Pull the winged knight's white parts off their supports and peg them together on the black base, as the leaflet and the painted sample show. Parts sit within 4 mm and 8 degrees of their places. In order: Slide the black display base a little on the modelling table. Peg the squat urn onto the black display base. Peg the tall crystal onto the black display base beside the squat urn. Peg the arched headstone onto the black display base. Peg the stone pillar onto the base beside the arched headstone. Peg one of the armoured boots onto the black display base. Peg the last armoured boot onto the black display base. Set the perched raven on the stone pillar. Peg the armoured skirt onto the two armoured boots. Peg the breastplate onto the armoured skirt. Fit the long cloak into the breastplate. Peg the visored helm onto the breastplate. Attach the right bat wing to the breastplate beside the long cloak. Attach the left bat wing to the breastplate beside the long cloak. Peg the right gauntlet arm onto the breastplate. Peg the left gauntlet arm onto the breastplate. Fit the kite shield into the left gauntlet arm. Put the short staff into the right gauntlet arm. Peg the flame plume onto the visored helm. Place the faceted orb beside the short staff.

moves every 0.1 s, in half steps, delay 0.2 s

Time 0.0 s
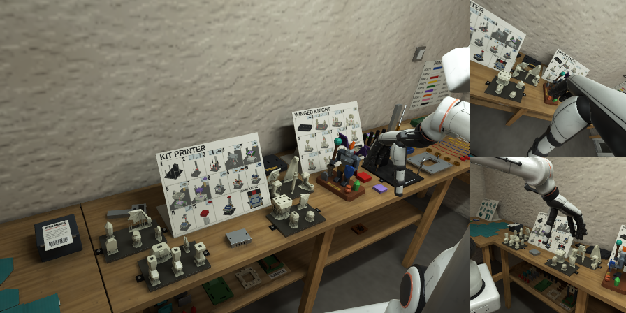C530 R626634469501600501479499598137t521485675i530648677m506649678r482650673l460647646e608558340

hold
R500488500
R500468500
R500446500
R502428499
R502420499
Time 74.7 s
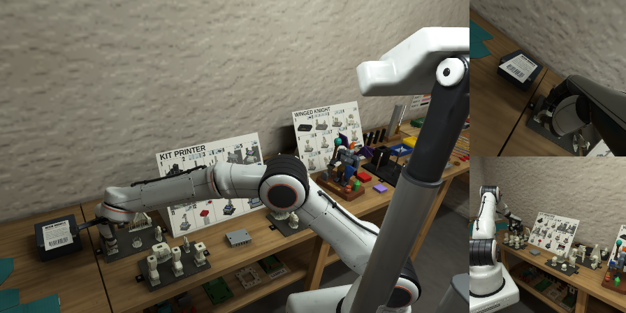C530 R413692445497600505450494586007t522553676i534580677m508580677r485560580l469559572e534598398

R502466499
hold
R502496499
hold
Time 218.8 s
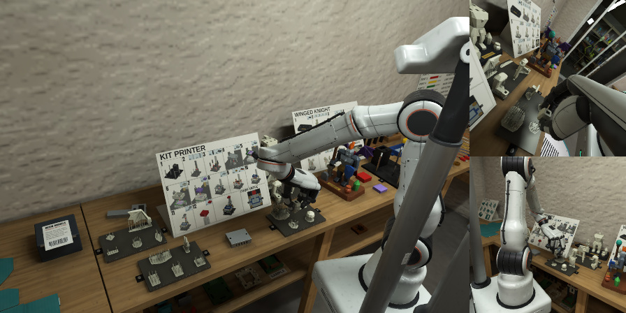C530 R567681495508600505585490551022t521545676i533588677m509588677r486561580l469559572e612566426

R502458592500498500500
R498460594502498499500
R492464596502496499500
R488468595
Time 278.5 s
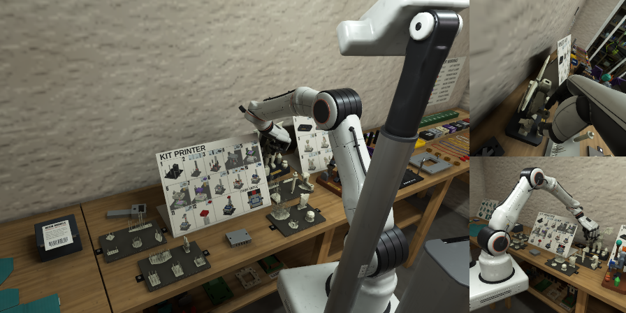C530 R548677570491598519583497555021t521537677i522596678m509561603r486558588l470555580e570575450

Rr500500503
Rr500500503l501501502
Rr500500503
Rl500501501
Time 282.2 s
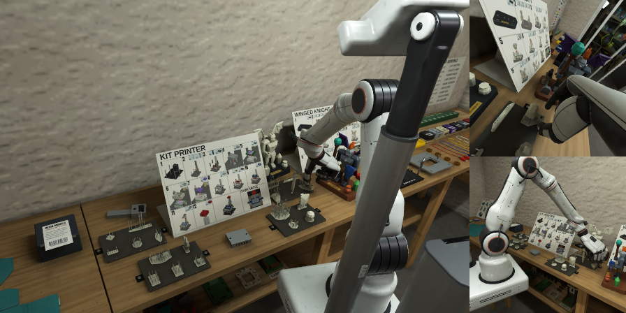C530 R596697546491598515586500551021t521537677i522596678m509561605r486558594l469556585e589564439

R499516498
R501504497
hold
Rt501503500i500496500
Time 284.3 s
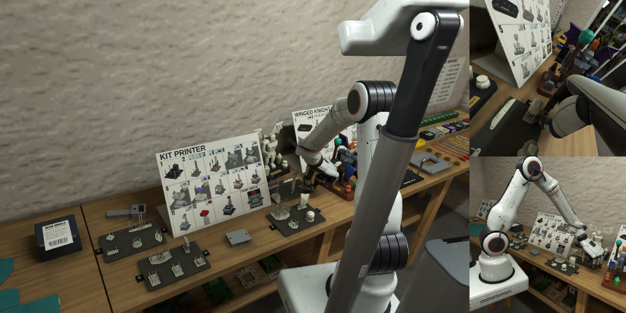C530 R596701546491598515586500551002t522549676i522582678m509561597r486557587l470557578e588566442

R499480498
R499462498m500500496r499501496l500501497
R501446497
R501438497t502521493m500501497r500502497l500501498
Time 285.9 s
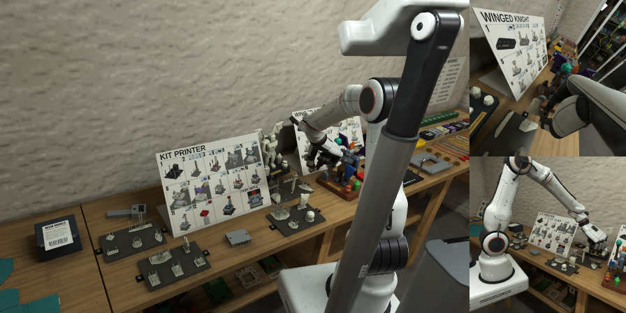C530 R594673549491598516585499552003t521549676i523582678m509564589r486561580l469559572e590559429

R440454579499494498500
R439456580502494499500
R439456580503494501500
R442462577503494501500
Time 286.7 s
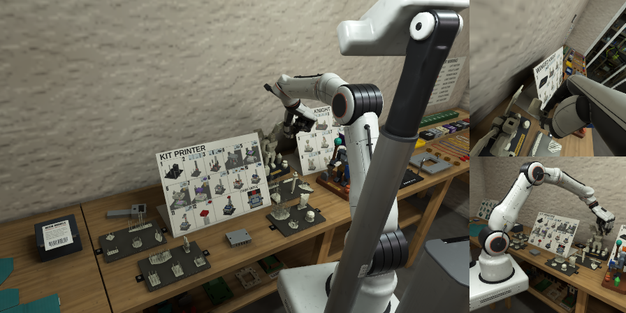C530 R570657580492599515581498559003t521549676i523582678m509564589r486561580l469559572e579574452

R504558499
R505540496503498501500
R504520499
hold
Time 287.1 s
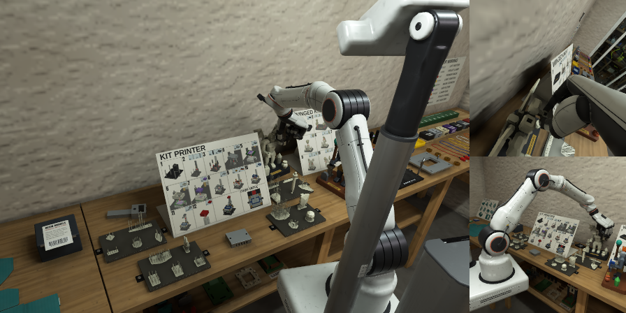C530 R567670584492598516579497561003t521549676i523582678m509564589r486561580l469559572e578577455

hold
hold
hold
hold
R501500497
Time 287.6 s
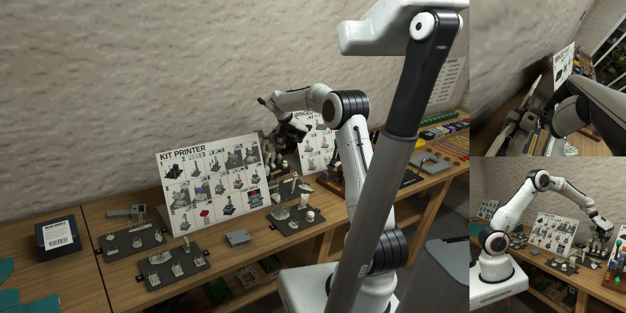C530 R567672584491598516579497561003t521549676i523582678m509564589r486561580l469559572e578577455

R501502496501502502500
R501504496
R501504497
R500504500
hold
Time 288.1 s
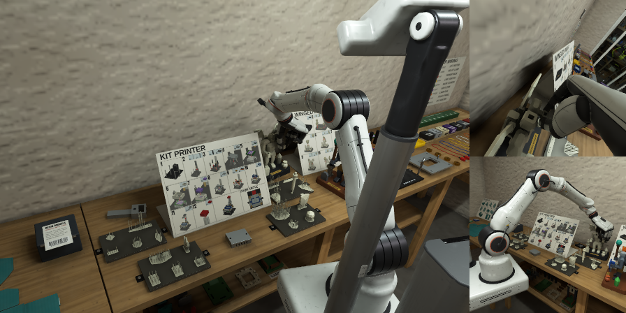C530 R567673583491598516580498560003t521549676i523582678m509564589r486561580l469559572e578577455

R499500498
hold
R501498496
R502498495
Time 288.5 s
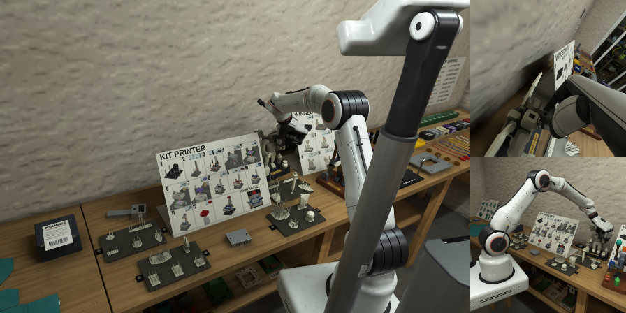C530 R567674584491598516580498560003t521549676i523582678m509564589r486561580l469559572e578577456

R505498496
R506500500
R503500503
hold
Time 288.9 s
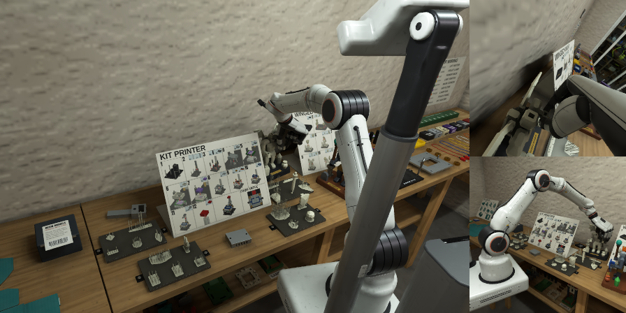C530 R568674583491598516580498560003t521549676i523582678m509564589r486561580l469559572e578577456

R498498501
R497498499t504521493i504478492
R499500496
R502500495
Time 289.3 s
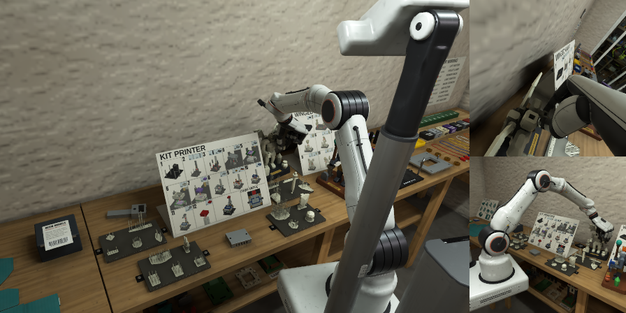C530 R567674584491598516580498561003t521549676i523582678m509564589r486561580l469559572e578577456

R503500497
hold
hold
hold
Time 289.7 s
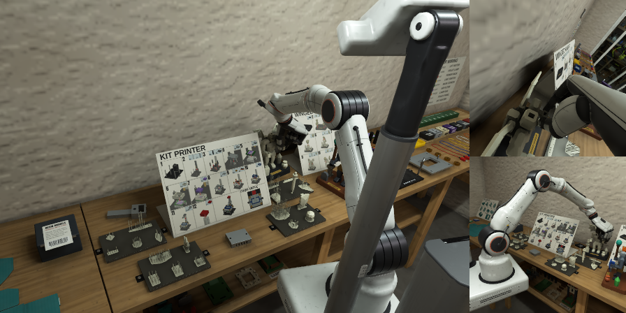C530 R567674584491598516580498560003t522549676i524582678m509564589r486561580l469559572e578577456

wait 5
R501502497
R501506497
R501510497
R501508497
R501504497
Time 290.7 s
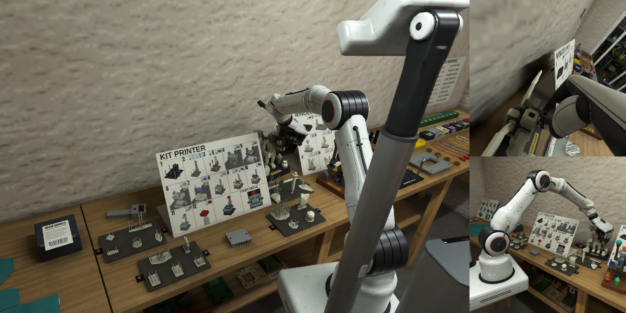C530 R567676583491598516580498561003t522549676i524582678m509564589r486561580l469559572e578578456

R502500499
hold
hold
R501496497t502516495i502483494
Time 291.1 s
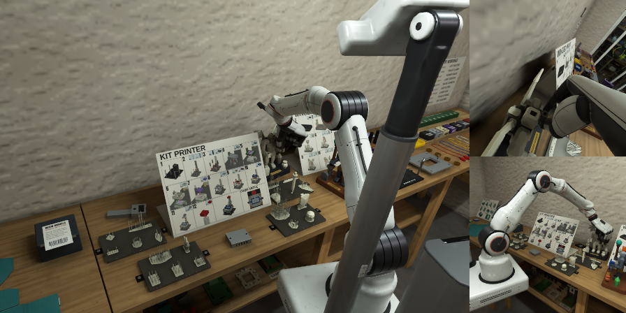C530 R567677584491598516580498561003t522549676i524582678m509564589r486561580l469559572e578578456

Rt501505498i501494498
R501496497t500499500i500501500
Rt500499500
Rt500499500i500502500
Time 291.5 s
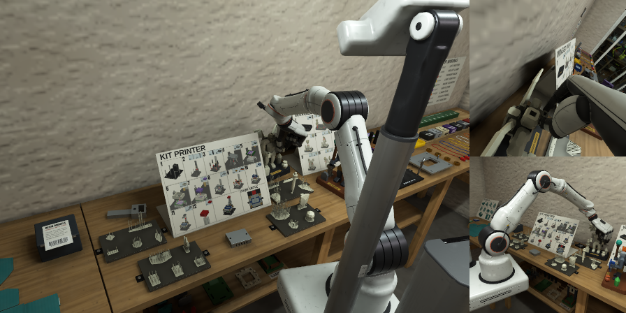C530 R567676583491598516580498561006t522547676i523584679m509564589r486561580l469559572e578578456

Rt500498500i500502500
Rt500495500i499507500m500499502r500499502l500499502
Rt500489500i499512499m500501505r500498506l500499504
Rt499491500i498510499m500500507r500498505l500498504
Rt500495500m500499505r500498509l501498507
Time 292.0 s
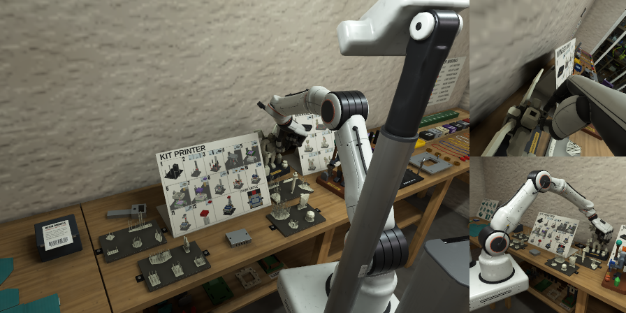C530 R567676583491598516580498560012t522543676i523589679m509564591r486560581l469559574e578578456

Rt500499500m499498509l501498506
Rr500499506l500501504
R501494497m500498506r500500503l501500502
R501478497m500500503r500500502l501500502
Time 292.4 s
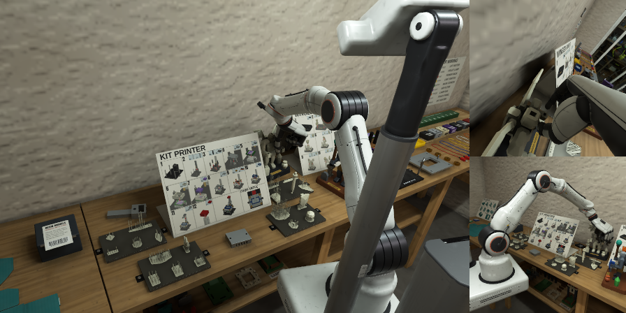C530 R567676583491598516580498560023t522536676i522597678m509562602r486557592l469556582e578578456

R501456497m500500502
R501440497l500499502
R501434497
R501432497m500501501
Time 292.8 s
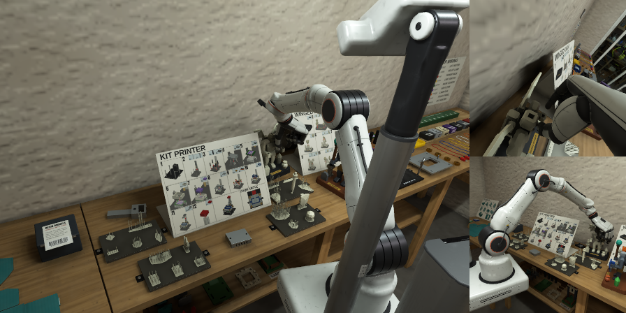C530 R567669583491598516580498560022t522536676i522598678m509561605r486557594l470556584e578576454

R503436490
R509466457500502500500
R515494421500504500500
R519514401499504498500
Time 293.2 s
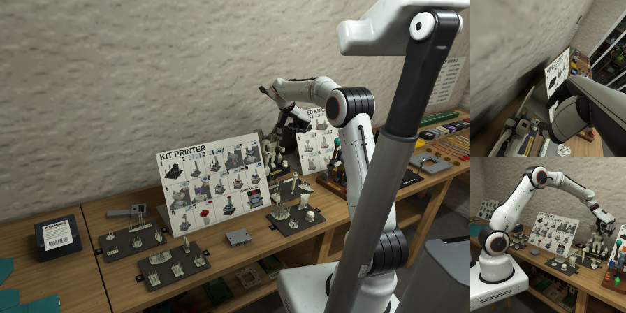C530 R568657580491598516580498560023t522536676i522598678m509562605r486557594l469555585e580571449

R520518396499504498500
R519524394499506498500
R520526392499508498500
R520526392499506498500
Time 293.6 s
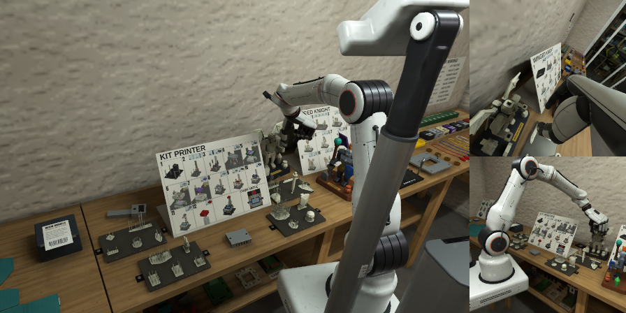C530 R571660561492598517582497558023t522536676i522598678m509562605r486557594l469555585e584561432

R519526394497506499500
R519526394497506499500
R520526396497506499500
R517526408497504499500
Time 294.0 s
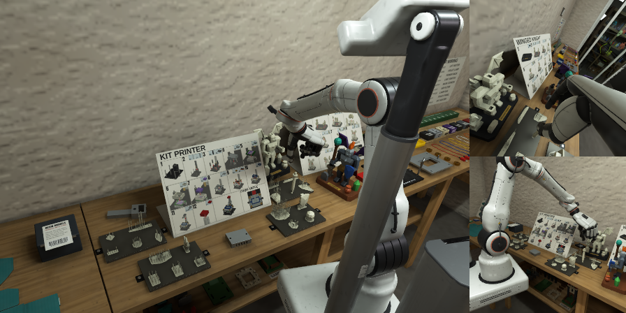C530 R575666538493598519584495554023t522536676i522598678m509562605r486557594l469555585e588556417

R514524423497504499500
R510522444
R507518464
R505510484
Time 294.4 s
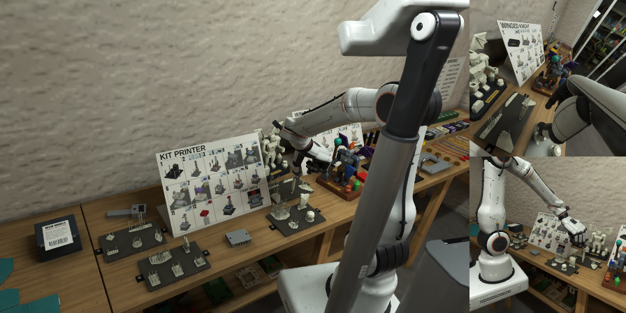C530 R579671520495598519586495551023t522536676i522598678m509562605r486557594l469555585e592554406

hold
hold
hold
hold
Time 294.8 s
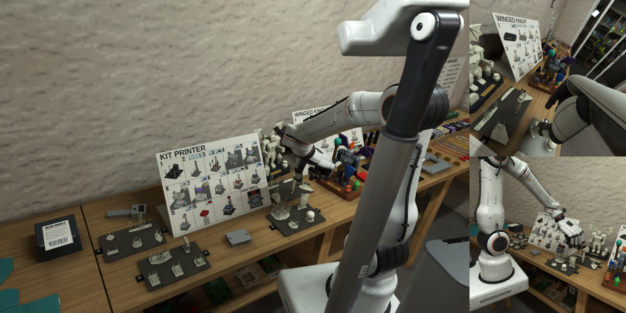C530 R579673517495598518586495551023t522536676i522598678m509562605r486557594l469555585e592554406

R500500500
hold
hold
hold
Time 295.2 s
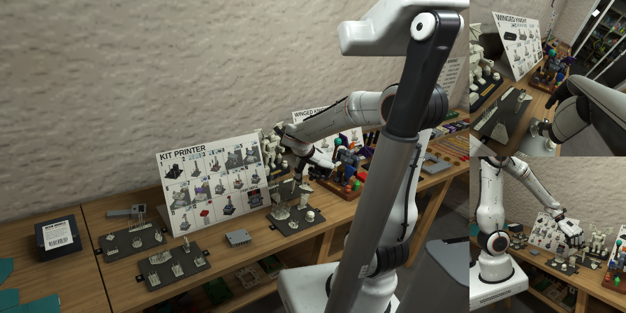C530 R579673517495598518586495551023t522536676i522598678m509562605r486557594l469555585e592554406

R502520499
R503542501
R503560501
R502566499
R501560497
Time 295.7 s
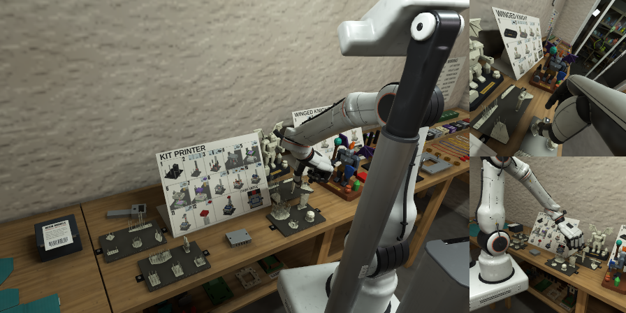C530 R579679517495598518586495551023t522536676i522598678m509562605r486557594l469555585e590555411

R499544498
R499522498
R501506497
hold
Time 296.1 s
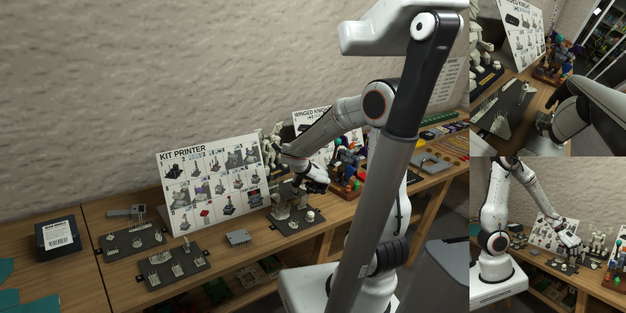C530 R579691517495598518586495551023t522536676i522598678m509562605r486557594l469555585e586557418

hold
Rt500502500i500498500
Rt500504500i500496500
Rt500504500
Rt500504500i500496500
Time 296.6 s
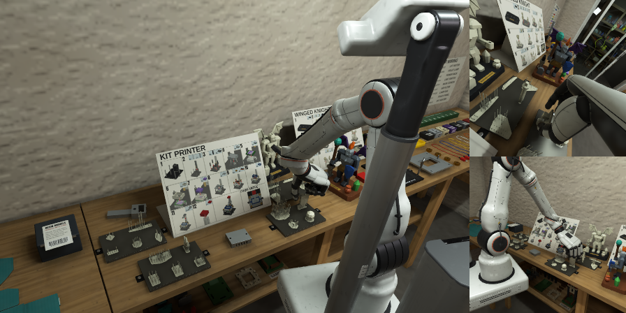C530 R579691517495598518586495551020t522538676i522596678m509562605r486557594l469555585e586557418

Rt500503500i500496500
Rt500503500i500496500
Rt500503500i500496500
Rt499503500i500496500
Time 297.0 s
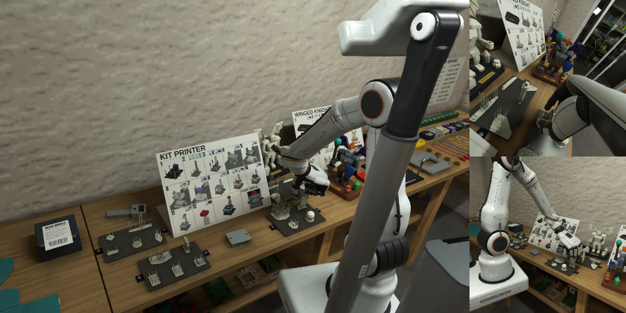C530 R579691517495598518586495551013t522542676i522591678m509562605r486557594l469555585e586557418

Rt499503500i500495500
Rt499503500i500495500
Rt500504500i500495500
Rt500504500i500495500
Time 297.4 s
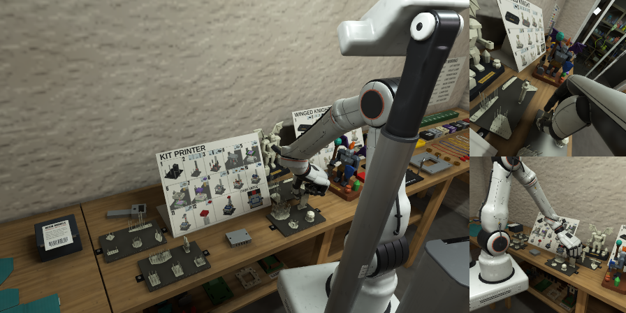C530 R579691517495598518586495551008t521546676i522586678m509562605r486557594l469555585e586557418

Rt500504500i500495500
Rt500504500i500500499
Rt500504500
Rt500503499i501493498l501500499
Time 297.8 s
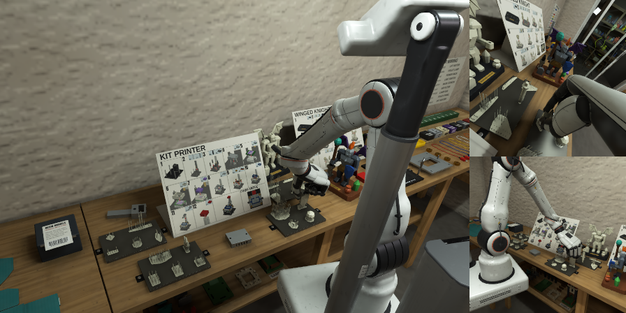C530 R579691517495598518586495551001t521550677i522583679m509562606r486557594l469555585e586557418

Rt501508497i502486497m500500496r500501497l501501497
Rt501514495i503480495m500499495r500500496l501501496
Rt501516495i503481494m500500495r500500496l501501496
Rm500500495r500500496l501501496
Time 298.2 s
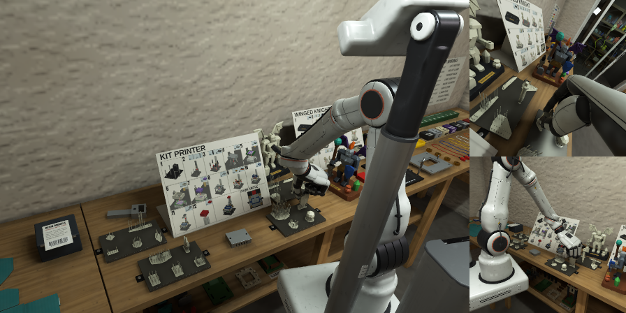C530 R579691517495598518586495551000t522551676i523581679m509562602r486558591l470556582e586557418

Rm500500496r500500496l501501497
R500500500500500500500m500500496r500501496l500501497
Rm500500496r499501496l500500497
R499496498m500500496r499501496l500501497
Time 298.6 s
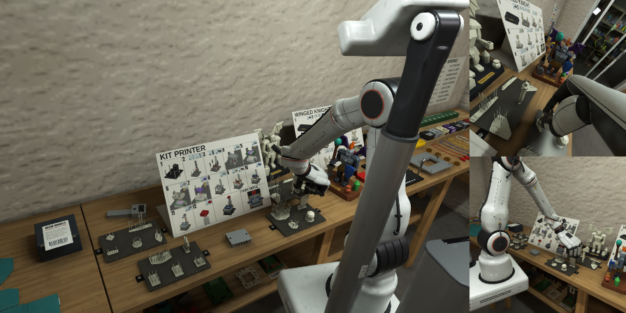C530 R579691517495598518586495551000t522551676i523580679m509562597r486557586l470557578e586557418

R499482498m500500496r499501496l500501497
R500464500t502517494m500500496l500501497
R502446499t502511497i502488496m500501496r500502498l500501498
R502436499t501507498i501492497r500502498l500501498
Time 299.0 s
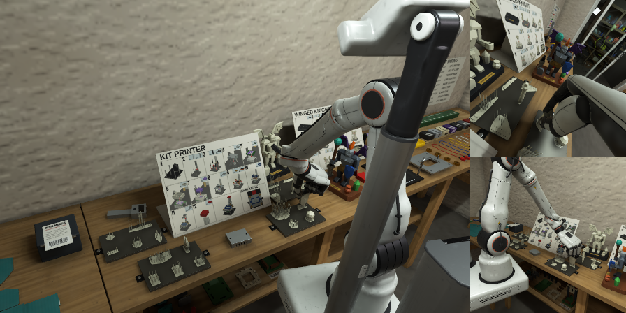C530 R579687517495598518586495551000t521551676i523580679m509563592r486559581l469559574e587556416

R502438499t501508498m500501498
R500452500t501510497i502490497r500502499
R502474499t502512496i502488496
Rt502511497i502490497
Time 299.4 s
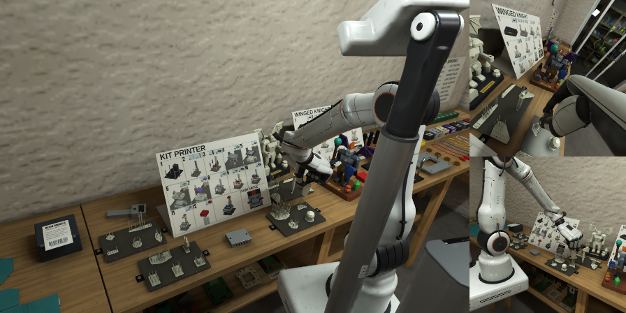C530 R579675517495598518586495551001t521550677i523580678m509564589r486561579l469560572e591554407

Rt501507498i501492498
hold
R500496500
R499478504i501492497
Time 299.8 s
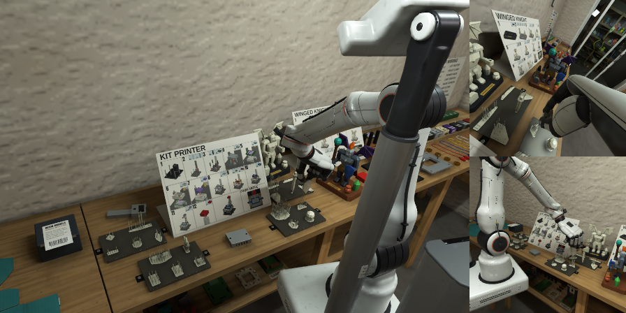C530 R579674517495598518586495551001t522550676i523581679m509564589r486562579l469560572e592554407

R499460515
R495452540497500499500t501509497i501491497
R489458567495502498500t501508498i501493498
R484470590495502498500
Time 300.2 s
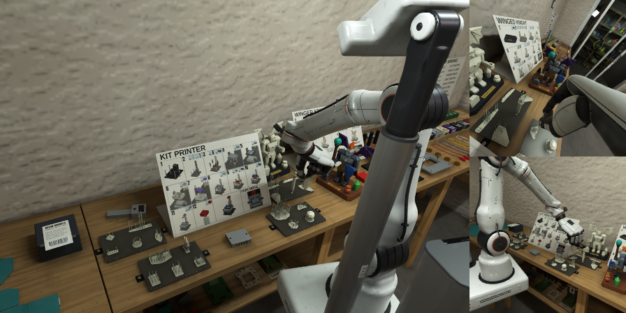C530 R579667521495598518586495551001t521550676i523580678m509564589r486562579l469560572e592554407

R484482601496500499500t501510497i501490497
R484494603497500499500t502511496i502488496
R485500604497500499500t502513496i502487496
R483504605497500499500t502515496i503485495
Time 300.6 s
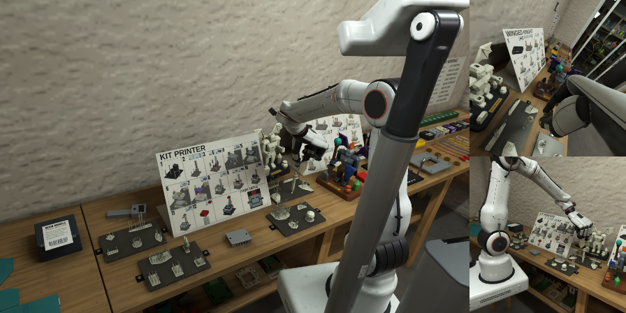C530 R576663539497599514586496550001t521550676i523581679m509564589r486562579l469560572e585558424

R485504604497500499500t502516495i503484494
R484506603499500498500t502517495i503483494
R485508598499500498500
R487510585
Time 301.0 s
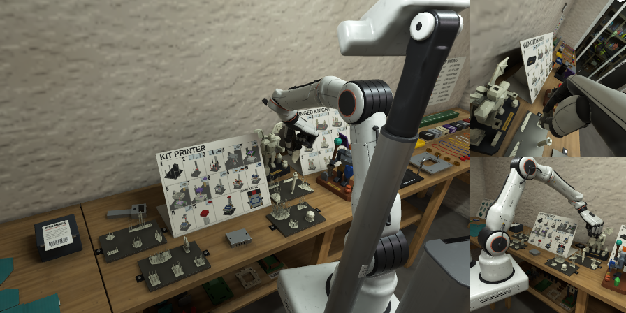C530 R572664564498600509587497550000t522551676i523580678m509564589r486562579l469560572e579569445

R490514569502500499500
R491516549
R496516531503500501500
R500508513
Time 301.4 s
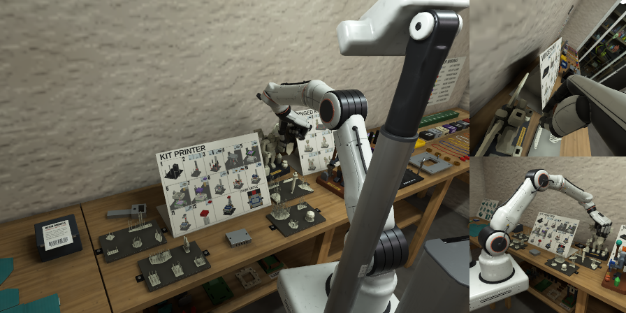C530 R569667580499600508587497550000t522551676i524580678m509564589r486562579l469560572e575580458

Rt502514496i501486495
Rt502509497i501491497
Rt502508498i501493498
hold
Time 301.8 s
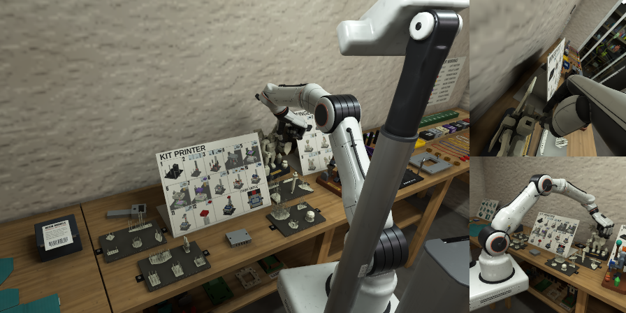C530 R569669582499600508587497550000t522550676i523580678m509564589r486562579l469560572e575582459

Rt501508498
hold
R501496497
hold
hold
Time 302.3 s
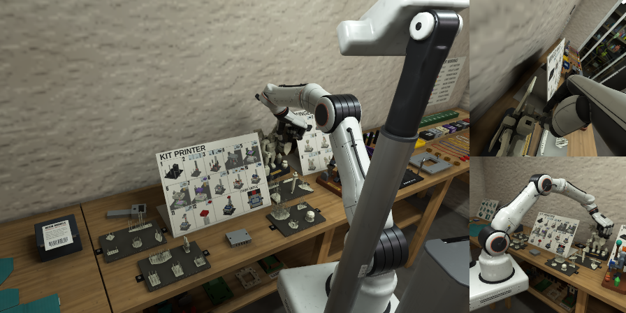C530 R569669582499600509587497550001t522550676i523581679m509564589r486562579l469560572e575581459

hold
R497500503502490499500
R494500506506480498500
R492500507504484499500t501509497i501491497
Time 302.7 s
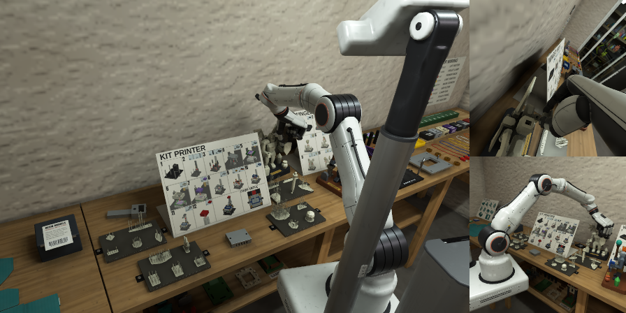C530 R568669582499600509585496552001t522550676i523581679m509564589r486562579l469560572e575581459

R494500508t501511497i501490497
Rt501509497i501491497
R500500500t501508498i501492498
R501496497503500501500
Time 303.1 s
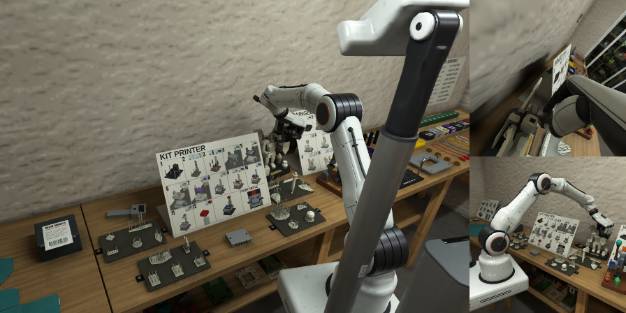C530 R567669584499599510581495558001t522550676i523581679m509564589r486562579l469560572e575581459

hold
Ri501492497
hold
R502500499502498499500
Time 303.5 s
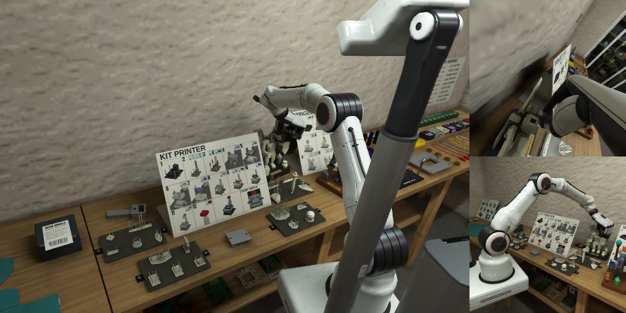C530 R567669584498599511581495558001t522550676i523581679m509564588r486562579l469560572e575580458

R502500499504496499500
R501502497
R501502497
R500502500
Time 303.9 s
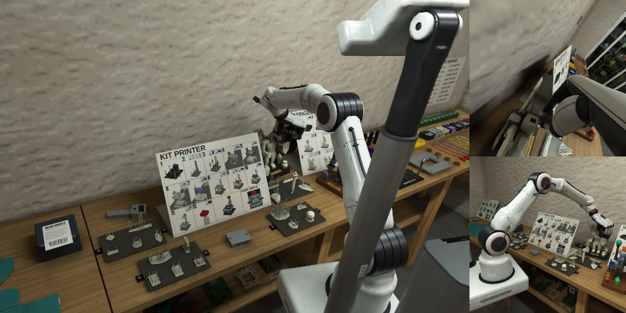C530 R567670584499599513580493559001t522550676i523581678m509564589r486562579l469560572e576579458

R500502500
R499500498
R501500496
R502500495
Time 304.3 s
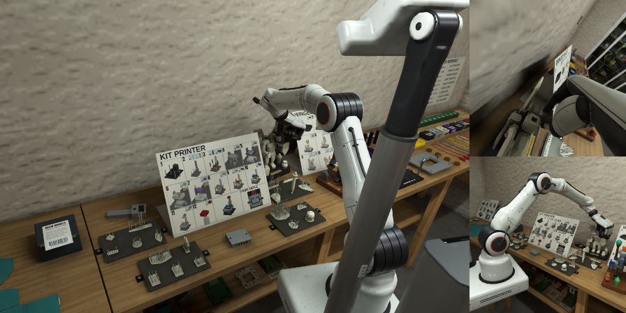C530 R567670584499599513580493559001t522550676i523581678m509564589r486562579l469560572e575580458

hold
R506498498
hold
R504500501
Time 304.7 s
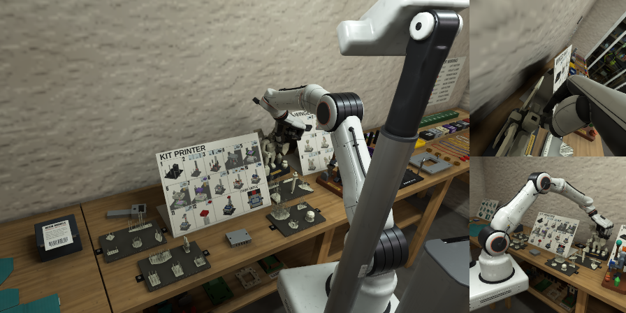C530 R567670584499599513580493559001t522550676i523581678m509564589r486562579l469560572e575580458

R501500502
R500500500
R497500499
R499500498
